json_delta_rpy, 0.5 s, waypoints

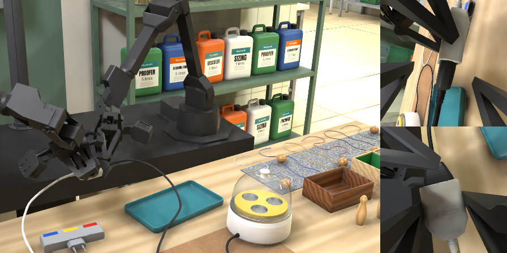R 324 22 923, -41 46 -79, 91 11 -41, 41. L 315 65 917, 85 -37 -37, -40 0 -92, 66. Camera 1354 -330 1466, -80 47 -38, 50 87 3

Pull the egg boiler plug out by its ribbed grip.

{"right": {"position": {"x": -0.2, "y": -0.1, "z": -0.1}, "rotation": {"roll": 0.0, "pitch": 0.0, "yaw": -0.1}, "grip": 0.47}, "left": {"position": {"x": -0.1, "y": -1.0, "z": 0.5}, "rotation": {"roll": 0.0, "pitch": 0.0, "yaw": -0.1}, "grip": 0.05}}
